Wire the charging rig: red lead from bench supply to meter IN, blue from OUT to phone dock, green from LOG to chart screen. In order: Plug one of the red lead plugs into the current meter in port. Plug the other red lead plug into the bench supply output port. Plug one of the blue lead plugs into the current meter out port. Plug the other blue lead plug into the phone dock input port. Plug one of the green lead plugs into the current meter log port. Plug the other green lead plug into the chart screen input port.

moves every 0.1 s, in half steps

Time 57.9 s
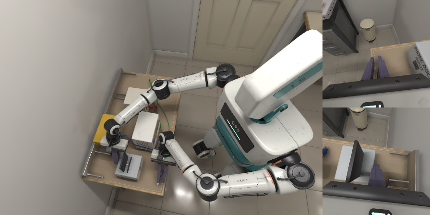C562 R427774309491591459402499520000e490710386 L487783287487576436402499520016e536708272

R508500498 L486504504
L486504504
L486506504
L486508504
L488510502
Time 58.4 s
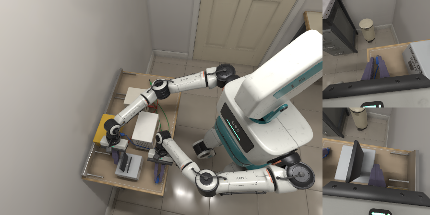C562 R427774309491591459402499520000e490710386 L483784288487576436402499520016e536709275

L490510502
L494510502
L498514502
L500516500
L504518500
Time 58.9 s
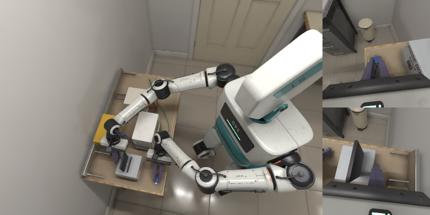C562 R427774309491591459402499520000e490710386 L481787288487576436402499520017e536710278

hold
hold
hold
L500502500500500500492
L500502500500500500492
L500502500500500500492
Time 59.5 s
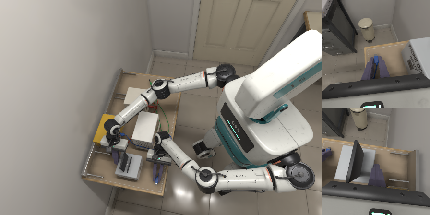C562 R427774309491591459402499520000e490710386 L481788288487575436402499520017e536711278

hold
hold
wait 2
L500494500
L500482500
L500470498
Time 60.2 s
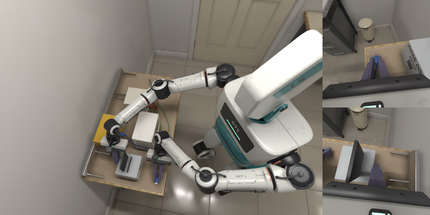C562 R427774309491591459402499520000e490710386 L481786288487575436402499520016e536710277

L500466498
L500478500
hold
hold
hold
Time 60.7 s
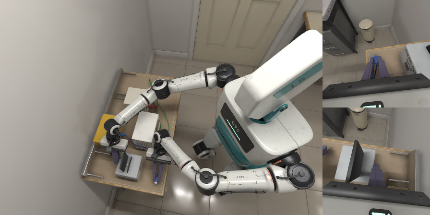C562 R427774309491591459402499520000e490710386 L481782288487575436402499520016e536707276

hold
L498496498502508500500
L496494496502516500500
L494490494502522502500
L492490494502526502500
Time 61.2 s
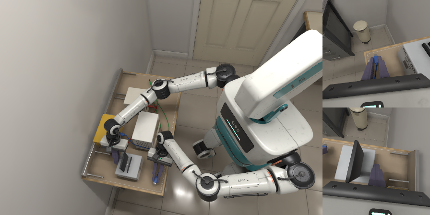C562 R427774309491591459402499520000e490710386 L480780287477576439405498533016e536705271

L490490496504528500500
L488490498504530500500
L486490500502534500500
L488492504500536500500
L488492508500536500500
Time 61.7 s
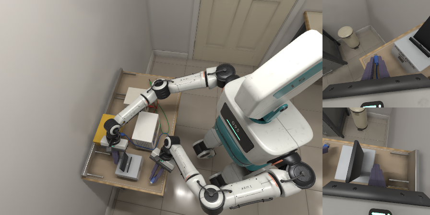C562 R427774309491591459402499520000e490710386 L477778288460577451420497560016e537700260

L490496510500536500500
L488496510500536500500
L488498512500536500500
L488498514500534500500
L488498514500536500500
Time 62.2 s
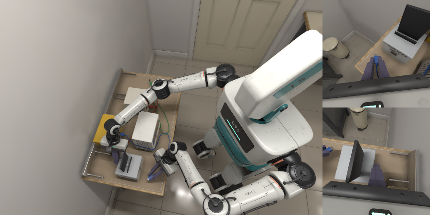C562 R427774309491591459402499520000e490710386 L474777291446577466445498583016e539696252

L490500514500536500500e510482474
L490502514500536500500
L490502516500536500500
L492502516500536500500
L490502516498536502500
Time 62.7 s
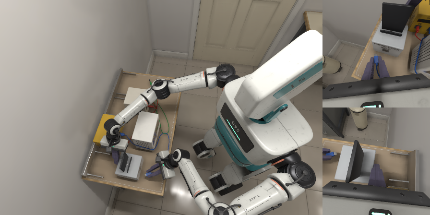C562 R427774309491591459402499520000e490710386 L471777295437577486477498597016e542693244

L490504518498536502500
L492504518500534502500
L494506516500534500500e510490484
L494506514500532500500e506488490
L494506516500528502500
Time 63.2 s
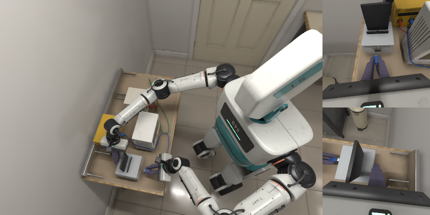C562 R427774309491591459402499520000e490710386 L469779300435576506508499600016e545691240

L496506512500522502500
L498504508500516500500
L498502504500510500500
hold
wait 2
L500500500
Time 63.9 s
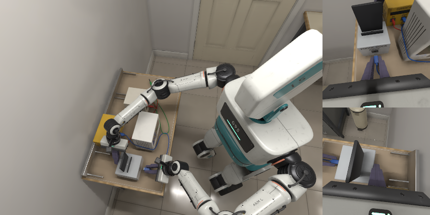C562 R427774309491591459402499520000e490710386 L468780302436576513519500598016e546691238

L498498500498500500500
L494498500
L492496498498502500500
L492496498
L492498500500500502500
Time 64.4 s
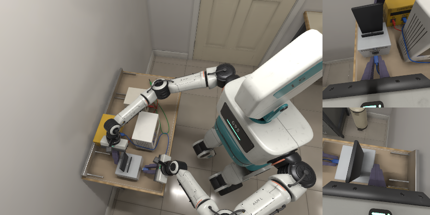C562 R427774309491591459402499520000e490710386 L466780302436576512520501598016e545690239

L490500502
L488500502
L488500502
L490498502
L488498502
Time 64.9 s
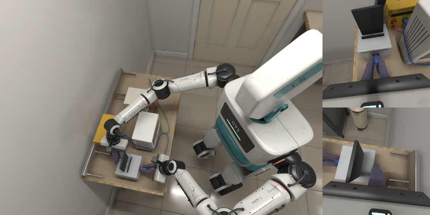C562 R427774309490591459402499520000e490710386 L464780302436576512520501598016e545691240

L486498502
L484498502
L482498502502500504500
L480498502502500506500
L480498504
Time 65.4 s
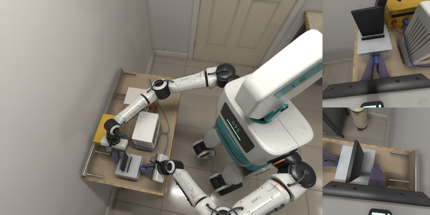C562 R427774309490591459402498520000e490710386 L462780302436576512520500598016e544691241

R500500500500500500500 L500500500500500500500
L500498500500500502500
hold
hold
hold
hold
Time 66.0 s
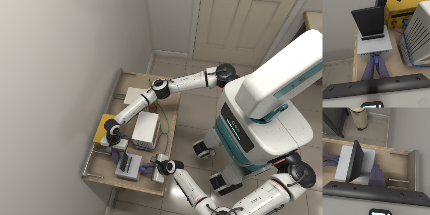C562 R427774309490591459402498520000e490710386 L462780302435575512519501598016e544692241

L504496500500500502500
L506496500
L508496498
hold
hold
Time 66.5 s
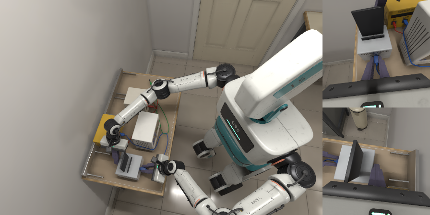C562 R427774309491591459402499520000e490710386 L463780302435575512520501598016e545692240

L504498500
hold
hold
L500500500
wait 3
R496492512500504500500 L502500500500500500516
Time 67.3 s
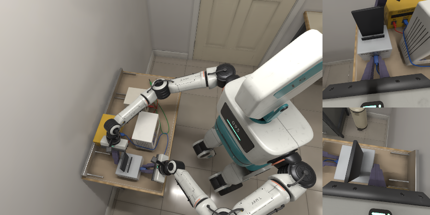C562 R427774309490591459402498520000e490710386 L463780302435575512519501598016e545692240

R494484522502510500500
R494478530502514500500
R498476532502514498500 L502496500
R501476540502518498500 L504484496500506502500
R505474546504522498500 L508470492502512504500
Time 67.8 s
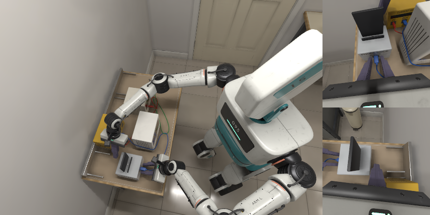C562 R426769318486592463405499532000e490708395 L463778302434574513521501598032e545691239

R511468558504526496500 L510458488502516506500
R515464568504532496500 L510444484502520508497e531456460
R515464576504536496500 L510432478504526508500e539440457
R517466576506536494500 L510424472504530508500e545430459
R519468576506536494500 L512420470504532508500e546416473
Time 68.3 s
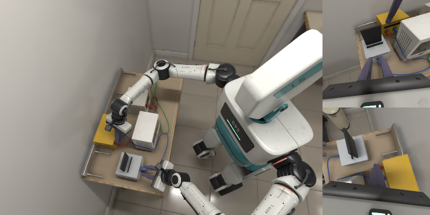C562 R429760334479593471418499557000e492703413 L466764297434570527538500592029e555678228

R519472574504534494529 L512422474506532508500e538402497
R515478560502528494500 L508436478506526508500e526402520
R511482544502522496500 L504450482504518506500
R509488536502518496500 L504460484504516504500
R509488538502518496500 L504456484504516504500e514456518
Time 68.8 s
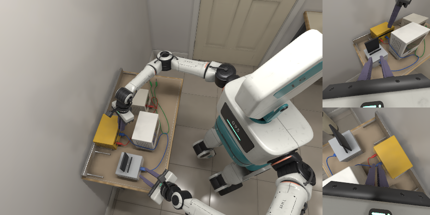C562 R433754352476595480437501578019e496700424 L468745291438562547561500579029e562656232

R515484552502524494500 L506446482504520506500e526476492
R519480564502530494500 L510440476506524506500e532488478
R521480572502534494500 L512448478504520504500e526494482
R521480574502536492500 L508462484502516502500e518496488
R523482576502536492500 L502478492502510502500
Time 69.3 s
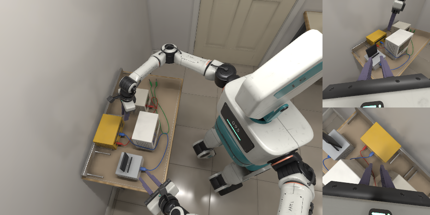C562 R438748369477596488462502593029e502697434 L471732285445558560574500567029e569652228

R523484574502536492500
R525486574502536492500
R525488574502536492500
R525490572500536494500
R523492572500536494500 L500500500
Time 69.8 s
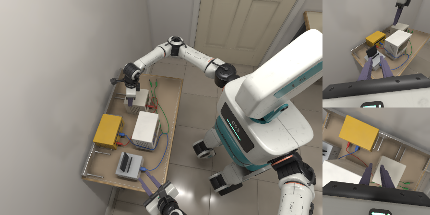C562 R445745389480598496496503600029e510695445 L471731285446557562575500566029e569652228

R525496572500536492500
R525498570498538492500
R525502570498538494500
R525506570500536494500
R525510568500536494500
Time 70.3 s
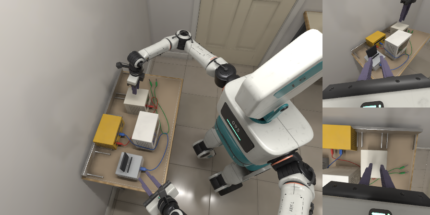C562 R452745409485599501531504595029e520693453 L471731285446557562575500566029e569652228

R525516566498536494500
R525522564498536494500
R525526564498536494500
R523534562498536494500
R523542558498534494500
